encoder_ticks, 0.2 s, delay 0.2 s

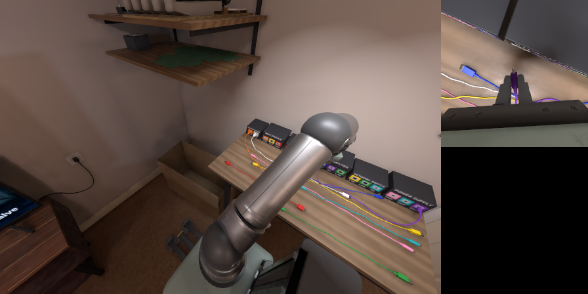R joints 107 45 0 79 9 49 -49, -116 -626 69, 8 -16 -98, -89 -45 0, 11. Torso joints 529. Base. Camera -17 85 684, 44 -56 -70, -79 -61 0
3261,2562,2051,2947,2151,2600,1494,11,529,0,0,2048

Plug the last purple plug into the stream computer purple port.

3255,2605,1961,2893,2194,2592,1704,0,529,0,0,2048
